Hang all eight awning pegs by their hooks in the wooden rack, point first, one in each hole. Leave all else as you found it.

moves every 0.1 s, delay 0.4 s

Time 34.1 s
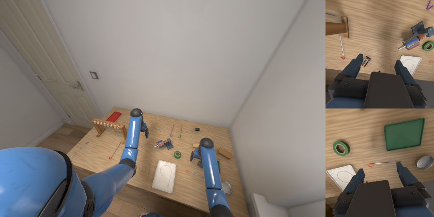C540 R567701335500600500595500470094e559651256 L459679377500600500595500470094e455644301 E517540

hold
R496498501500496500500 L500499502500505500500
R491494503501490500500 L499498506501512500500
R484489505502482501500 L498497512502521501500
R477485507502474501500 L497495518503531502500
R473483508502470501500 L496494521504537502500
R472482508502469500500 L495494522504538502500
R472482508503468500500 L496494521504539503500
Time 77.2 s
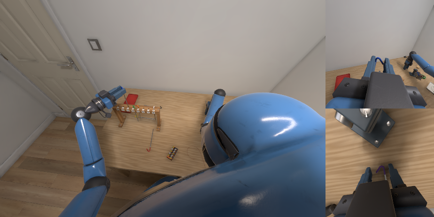C550 R603688389501600500401501516050e566633318 L446597366563500578578500437026e432639256 E467550

R500500500500500500460 L500531501
R501500499500500500469 L500541501
L500546500
L499546499
R500501500 L499542499
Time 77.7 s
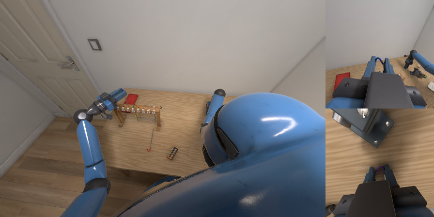C550 R603688389500600500401500516027e566633318 L446605367563500578578500437026e433640253 E467550

L500537500
L500527501
L500516500500500500510
L500507500500500500509
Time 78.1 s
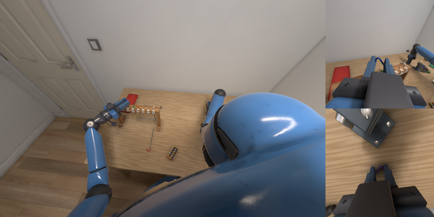C550 R603688389500600500401500515026e566633318 L446625367563500578578500437026e435644248 E467550

L500502500
hold
hold
hold
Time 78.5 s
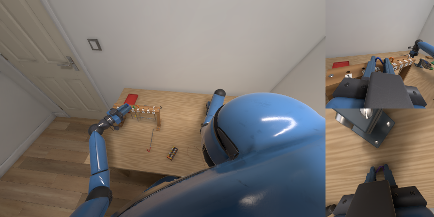C550 R603688389500600500401500515026e566633318 L446634367563500578578500437026e435645246 E467550

hold
hold
R497494502501498501500 L496497497500500501500
R492487504501495503500 L490494494499500502500
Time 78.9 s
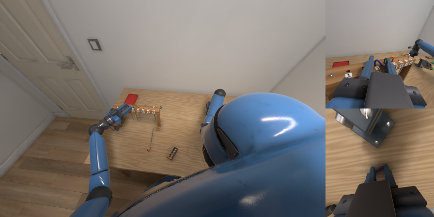C550 R603688389500600500401500516026e566633318 L446634367563500578578500437035e435645246 E467550

R480482509503486506500 L480492492495501504500
R467479513506477510500 L471490492492502506500
R459478515508472512500 L464489492490502506500
R456479515509469513500 L462491492488501506500
R454479514510468513500 L462494492487500507500
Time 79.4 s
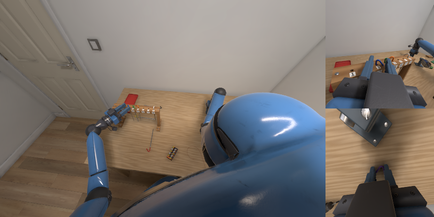C550 R598683391495600502400495505026e565633318 L441632364563505577577500437035e433644246 E467550

R455478513511467513500 L462497492485498507500
R456479511512468512500 L461502493482495506500
R456478509514469512500 L459507494480493506500
R456477508516469511500 L457513494478491506500
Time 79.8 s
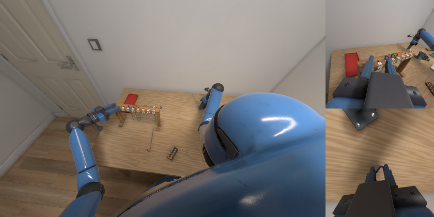C550 R582675397477597508408482464026e564633320 L427628361563521574576497435035e427641250 E467550

R457476508517469511500 L456518493477489506500
R457476507517470511500 L456520492476487506500
R458475506518471511500 L456520490475485506500
R458474504520472511500 L455518488475483505500
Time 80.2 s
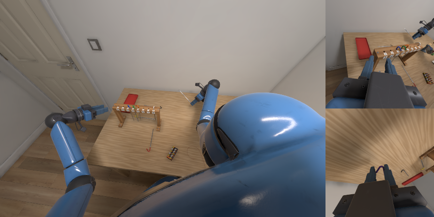C550 R560664402454588511445482418026e560631323 L406631358552551568583486446035e416633257 E467550

R458473503521473511500 L454516485475481505500
R458472503522474512500 L454514482475479506500
R460472502522475512500 L456512480476478507500
R463474501521478511500 L460509479479480508500
